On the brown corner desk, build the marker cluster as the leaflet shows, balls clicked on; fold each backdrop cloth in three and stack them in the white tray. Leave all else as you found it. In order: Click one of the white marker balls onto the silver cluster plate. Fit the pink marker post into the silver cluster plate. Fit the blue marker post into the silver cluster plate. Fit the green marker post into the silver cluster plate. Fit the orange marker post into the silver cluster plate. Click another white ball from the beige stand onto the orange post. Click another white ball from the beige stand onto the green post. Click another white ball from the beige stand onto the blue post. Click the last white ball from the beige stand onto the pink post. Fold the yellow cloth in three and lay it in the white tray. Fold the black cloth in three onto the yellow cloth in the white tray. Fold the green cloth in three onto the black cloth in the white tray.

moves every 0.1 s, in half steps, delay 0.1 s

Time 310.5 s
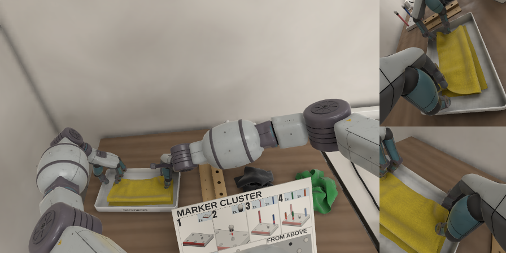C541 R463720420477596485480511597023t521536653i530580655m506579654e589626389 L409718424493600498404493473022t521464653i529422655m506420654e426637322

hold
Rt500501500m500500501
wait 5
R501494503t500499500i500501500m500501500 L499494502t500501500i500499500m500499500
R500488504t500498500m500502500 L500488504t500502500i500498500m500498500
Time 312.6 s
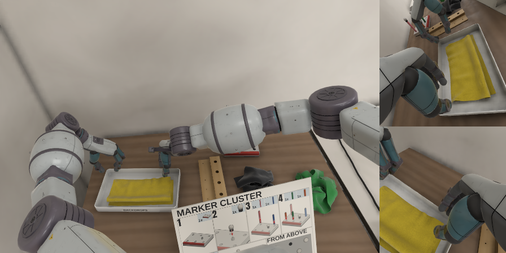C541 R463706425477596485480511597035t522530653i530586655m506586655e591618392 L409704427493600498404493473035t521470653i530415655m506415654e423631323

hold
hold
R512496503500496500500 L503488502497494498500i500499500m500499500
R526490504501490498500t500501500i500499500m500499499 L508474502493488496500t500501500
R544484507501484494500t500503500i500498500m500498500 L514456504490482494500
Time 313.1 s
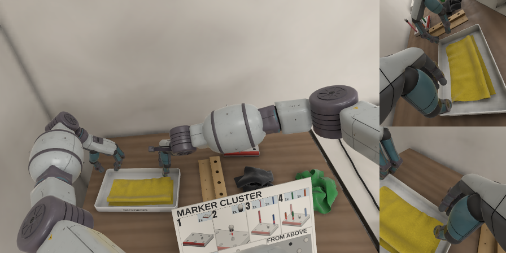C541 R464705425477596485479511597035t522530653i530586655m506586655e592617393 L409703427494600497404493472035t521470653i530414655m506414654e422631323

R555480505501480494500t500501500i500499500e551466516 L519448504488476493500i500499500m500499500
R561480506501478494500t500502500i500499500m500499500 L519442504487472490500
R561480506501478494500t500507499i500496499m500498499 L519442504487472490500t500501500i500499500m500499500
R562486504502478492500t499500500i500499500m500499500 L516442505486474492500
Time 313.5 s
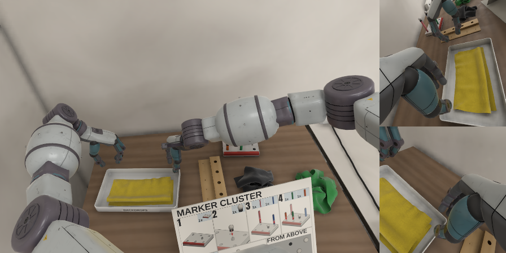C541 R475701426483597484467510594031t522532653i530584655m506584655e603611396 L413693428500599488410495457037t521470653i530413655m506413654e421629322

R562490504502478492500t500499500e556470507 L516444505484474491500t500502500i500499500m500499500
R564496501503478495500e558474504 L516444505485474489500i500499500m500499500
R566500499505478496500e562480501 L515444506487474487500i500498500m500498500
R566504499505478499500e563486500 L514444508487478483500i500499500m500499500
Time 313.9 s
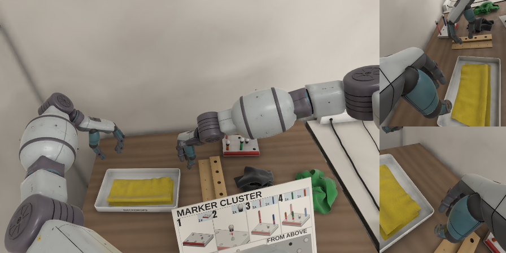C541 R488699427490598485453509588029t521533653i530583654m506583655e615606397 L417681428509597479419495442039t521472653i530412655m506412654e419626321

R566508499505480499500t500501500i500499500e562486497 L514444508486480480500t500502500i500499500m500499500
R567508497506480497500t500502500m500498500 L513446510487482479500
R565506496506478497500t500500501m500499500 L511446509487482479500i500499500m500499500
R565510496505478499500 L509448508485480477500i500499500
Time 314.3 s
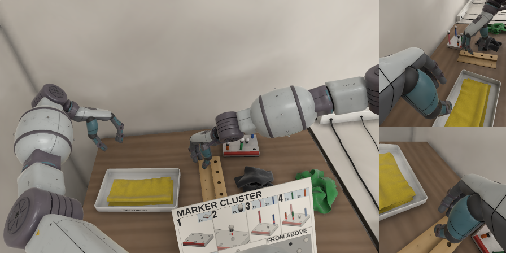C541 R500700427493599488442506581029t522533653i530582654m506583655e628603396 L420670429523593472427498432042t521473653i530411655m506411655e419622324

R567508497505480499500e558482492 L509446508485480477500t500501500i500498500m500498500
R567506497506480497500t500501500 L512446507487482479500i500499500
R566506499506478497500 L512446507487482479500t500502501i500499500
R565510496505478496500 L511448509487480479500e496488502
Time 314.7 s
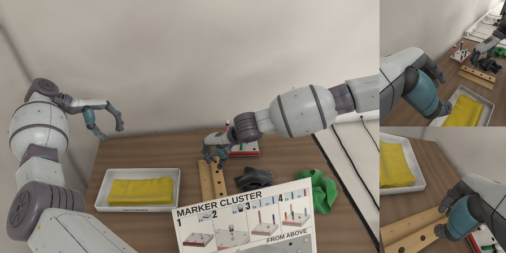C541 R513702426496600493430502572028t521533654i530582654m506582655e640600395 L423658431541585468437501422044t521474653i530409655m506409655e420620326

R564510498504478498500 L511448509487480479500i500499500m500499500e494490499
R558514497505480499500 L510448506487482479500i500499500e495494497
R550524497505480499500 L510450506485482477500e496500495
R537534496504486498500 L512450507485480477500t501501500i500499500m500499500
